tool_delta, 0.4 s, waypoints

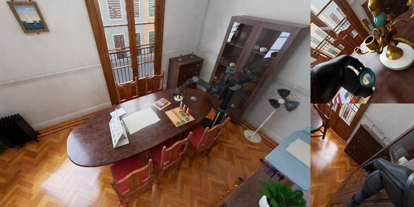R 1538 1154 2127, 0 100 0, -52 0 85, 81, tips 13 -10 103, 18 89 104, 3 90 105, -11 90 102, -24 88 86. L 370 1329 1713, 3 100 -2, 40 -3 -92, 51, tips 13 -6 105, 20 -70 105, 5 -69 105, -8 -35 47, -18 -35 43. Base. Camera 1497, 2 66 75, 100 -3 0

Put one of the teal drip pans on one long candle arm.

R500500500 L515400443501502463485t501485499i499507499m500508499r500500500l500501501 B500500500
